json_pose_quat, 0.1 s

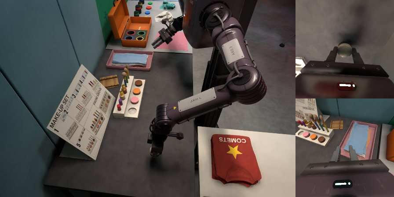R 258 -267 170, 81 14 -57, 17 -99 -1, 26. L 370 454 82, 13 -4 -99, 26 96 0, 47. Base. Camera 441 918 963, -7 -67 -74, -99 14 -3
{"right": {"position": [0.258, -0.267, 0.170], "rotation": [0.042, -0.883, -0.073, -0.462], "gripper": 0.026}, "left": {"position": [0.370, 0.454, 0.082], "rotation": [0.069, 0.133, 0.989, -0.009], "gripper": 0.047}, "base": [0.000, 0.000, 0.000]}

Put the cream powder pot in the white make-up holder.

{"right": {"position": [0.258, -0.268, 0.170]}, "left": {"position": [0.383, 0.410, 0.082], "rotation": [0.069, 0.133, 0.989, -0.010], "gripper": 0.043}, "base": [0.000, 0.000, 0.001]}
